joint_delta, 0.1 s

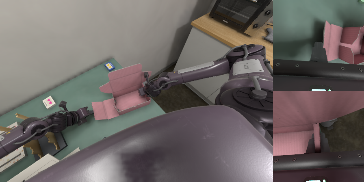R joints 59 63 -105 113 -22 -47 116, 445 -242 845, 52 -4 -85, -7 -100 1, 9. L joints 61 61 -102 112 -22 -12 124, 425 118 872, 30 -52 -80, -5 -85 53, 0. Torso joints 821. Base. Head -26 60. Camera 112 -26 1515, 45 -22 -87, -43 -90 0

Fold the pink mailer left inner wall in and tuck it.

R496494493495522495490491 L564460523546382458598500 T498 B500500500
